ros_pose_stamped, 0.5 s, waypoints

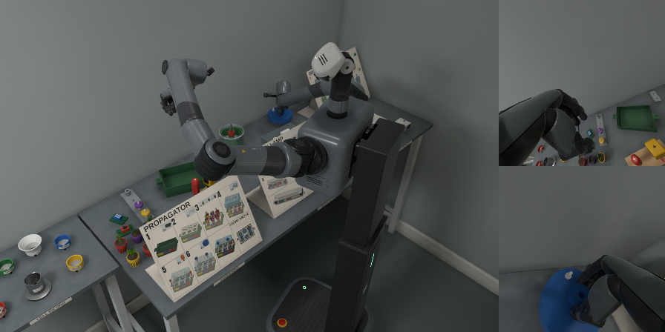R 584 -605 59, 0 0 -100, 43 -90 0, 35, tips 16 21 123, 26 72 125, 6 72 124, -13 40 62. L 551 211 511, 0 0 -100, -100 -1 0, 33, tips 17 -22 124, 26 -72 125, 6 -71 124, -13 -40 67. Base. Camera -379 1198 1366, 42 -65 -64, -85 -53 -1
right_pose: {position: {x: 0.5844, y: -0.6048, z: 0.0591}, orientation: {x: 0.975, y: 0.223, z: 0.002, w: 0.002}}
right_gripper: {position: 0.0351}
right_thumb: {thumb_x: 0.0159, thumb_y: 0.0209, thumb_z: 0.1234}
right_index: {index_x: 0.0258, index_y: 0.0725, index_z: 0.1250}
right_middle: {middle_x: 0.0056, middle_y: 0.0724, middle_z: 0.1242}
right_ring: {ring_x: -0.0132, ring_y: 0.0403, ring_z: 0.0617}
left_pose: {position: {x: 0.5507, y: 0.2105, z: 0.5110}, orientation: {x: 0.710, y: -0.705, z: 0.000, w: 0.001}}
left_gripper: {position: 0.0329}
left_thumb: {thumb_x: 0.0168, thumb_y: -0.0221, thumb_z: 0.1236}
left_index: {index_x: 0.0258, index_y: -0.0716, index_z: 0.1248}
left_middle: {middle_x: 0.0056, middle_y: -0.0714, middle_z: 0.1245}
left_ring: {ring_x: -0.0131, ring_y: -0.0403, ring_z: 0.0668}
base: {forward: 0.0000, left: 0.0000, turn_left: 0.000}

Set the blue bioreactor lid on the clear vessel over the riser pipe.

right_pose: {position: {x: 0.5813, y: -0.5858, z: 0.1496}, orientation: {x: 0.934, y: 0.357, z: 0.002, w: 0.003}}
right_gripper: {position: 0.0204}
right_thumb: {thumb_x: 0.0195, thumb_y: 0.0468, thumb_z: 0.1164}
right_index: {index_x: 0.0249, index_y: 0.0578, index_z: 0.1218}
right_middle: {middle_x: 0.0056, middle_y: 0.0598, middle_z: 0.1203}
right_ring: {ring_x: -0.0132, ring_y: 0.0408, ring_z: 0.0582}
left_pose: {position: {x: 0.5501, y: 0.2108, z: 0.5112}, orientation: {x: 0.710, y: -0.705, z: 0.001, w: 0.001}}
left_gripper: {position: 0.0328}
left_thumb: {thumb_x: 0.0167, thumb_y: -0.0222, thumb_z: 0.1236}
left_index: {index_x: 0.0255, index_y: -0.0711, index_z: 0.1248}
left_middle: {middle_x: 0.0056, middle_y: -0.0709, middle_z: 0.1244}
left_ring: {ring_x: -0.0133, ring_y: -0.0403, ring_z: 0.0660}
